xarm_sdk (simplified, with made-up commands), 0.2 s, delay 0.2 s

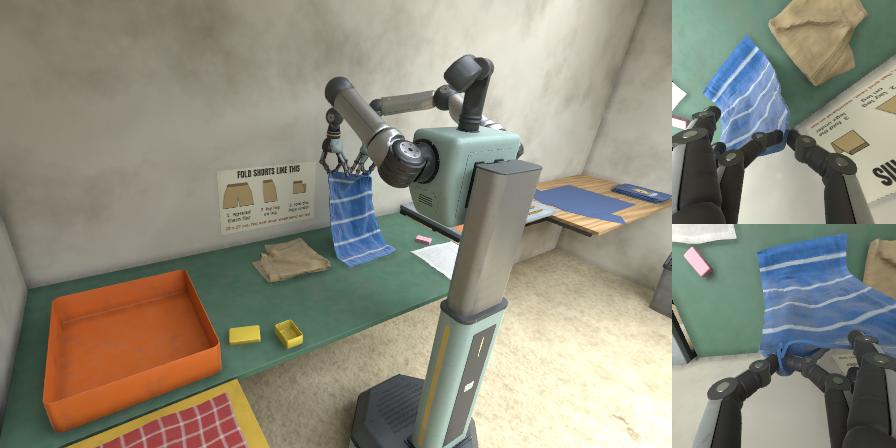R 646 -98 355, 2 1 -100, 0 100 1, 2, tips 0 -13 143, 23 78 145, 0 7 143, -23 83 144. L 645 108 379, 1 0 -100, 69 72 1, 0, tips 0 10 144, 23 -77 146, 0 -8 145, -23 -77 145. Base. Camera -664 945 830, 75 -51 -42, -53 -84 7
right.set_servo_cartesian([645.8, -97.9, 355.4, 179.6, 1.3, 179.8])
right.set_gripper_position(14)
right.move_thumb(0.0, -12.9, 143.3)
right.move_index(23.0, 78.0, 144.8)
right.move_middle(0.0, 6.9, 142.9)
right.move_ring(-23.0, 83.2, 143.6)
left.set_servo_cartesian([645.5, 107.9, 378.9, 179.4, 0.5, 136.0])
left.set_gripper_position(1)
left.move_thumb(0.0, 10.2, 143.7)
left.move_index(23.0, -77.5, 145.5)
left.move_middle(0.0, -7.6, 144.6)
left.move_ring(-23.0, -77.1, 145.5)
base.move(0.0, 0.0, 0.0)

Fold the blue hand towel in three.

right.set_servo_cartesian([653.7, -97.3, 418.7, 179.8, 4.2, 179.9])
right.set_gripper_position(0)
right.move_thumb(0.0, 6.6, 133.8)
right.move_index(23.0, 78.1, 144.6)
right.move_middle(0.0, -18.4, 128.4)
right.move_ring(-23.0, 87.9, 139.7)
left.set_servo_cartesian([653.7, 107.6, 440.5, 179.3, 3.4, 139.2])
left.set_gripper_position(0)
left.move_thumb(0.0, 1.4, 139.7)
left.move_index(23.0, -77.4, 145.7)
left.move_middle(0.0, 4.9, 138.8)
left.move_ring(-23.0, -77.2, 145.6)
base.move(0.1, 0.0, 0.0)
